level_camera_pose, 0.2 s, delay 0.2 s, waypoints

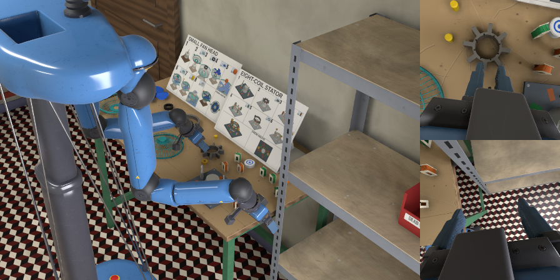R 183 1289 1361, 39 87 31, 61 0 -79, 94. L -29 1340 1865, 44 84 31, 58 0 -82, 23. Base. Camera 1403, 0 57 82, 100 0 0
R546822590539587531561500421094 L493835716544584531558500418023 B500500500

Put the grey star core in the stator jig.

R545822590539587530561500421094 L488838715544584532559500419023
